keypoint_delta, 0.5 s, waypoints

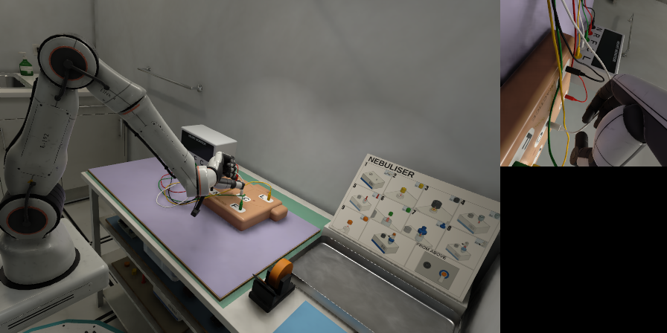R 39 486 987, 80 32 51, -52 -5 85, 7, tips 24 46 155, 25 87 157, 9 62 105, -14 57 94, -30 55 84. Base. Camera 1424, 7 39 92, 99 -16 0

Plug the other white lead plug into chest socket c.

R500480500507499489493498512t499488500i498511500m500500500r500500500l500500500 B500500500
